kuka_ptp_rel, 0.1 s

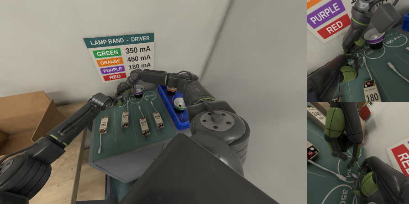R joints 64 52 -71 73 92 -45 -38, 605 -311 921, 15 -6 -99, 68 73 6, 12, tips 17 28 107, 17 66 107, 6 43 74, -10 40 66, -21 39 59. L joints 72 -11 -86 59 51 -51 51, 522 -234 932, -8 -20 -98, -86 50 -3, 0, tips 33 -78 95, 29 -109 121, 5 -40 64, -10 -38 59, -22 -37 54. Torso joints 477. Base. Head -47 47. Camera 79 -62 1445, 47 -50 -73, -73 -69 0

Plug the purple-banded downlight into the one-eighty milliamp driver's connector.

R: PTP_REL {A1 -0.09, A2 -0.20, A3 0.10, A4 -0.40, A5 0.33, A6 -0.08, A7 -0.65}
R: GRIP(11.8)
L: PTP_REL {A1 0.13, A2 0.16, A3 -0.50, A4 0.10, A5 0.45, A6 0.68, A7 -0.26}
SET_torso({t1 0.8})
